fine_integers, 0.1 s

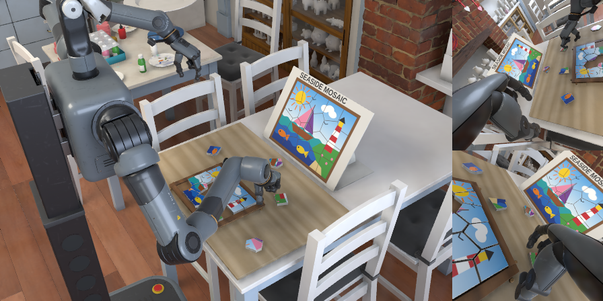R 501 -137 781, 1 0 -100, 81 59 1, 30, tips 17 15 108, 27 78 109, 6 43 75, -13 40 67. L 475 352 1018, 0 0 -100, -71 70 0, 30, tips 16 -15 124, 26 -78 125, 6 -44 75, -13 -40 66. Base. Camera -150 -1223 1903, 35 73 -59, 88 -47 -6
50060,-13668,78062,14252,27889,132,2961,1699,1462,10807,2682,7800,10936,560,4346,7454,-1311,4027,6672,47516,35176,101799,12070,-28966,-40,2965,1633,-1474,12371,2637,-7806,12520,560,-4371,7492,-1312,-4029,6625,0,0,0

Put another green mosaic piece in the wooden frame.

53801,-14598,77672,10448,29574,291,3011,1709,1446,10808,2714,7729,10931,560,4347,7464,-1314,4036,6656,47507,35213,101784,12065,-28958,-37,2962,1628,-1495,12370,2617,-7797,12523,560,-4372,7502,-1329,-4027,6635,-4,-2,1
